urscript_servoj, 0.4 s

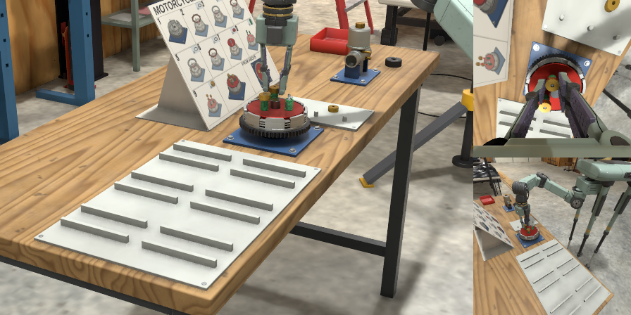R joints 27 112 -83 93 -68 95 120, 698 203 106, 0 0 -100, -78 -63 0, 23. Torso joints 619. Base. Camera -447 1326 626, 69 -61 -40, -66 -75 2
servoj([0.4683, 1.9493, -1.4511, 1.6300, -1.1844, 1.6580, 2.0902])
rq_move(206)
set_torso([0.619])
set_base([0.000, 0.000, 0.0000])

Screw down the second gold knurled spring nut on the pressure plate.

servoj([0.4720, 1.9845, -1.4819, 1.6278, -1.1536, 1.6279, 2.8846])
rq_move(255)
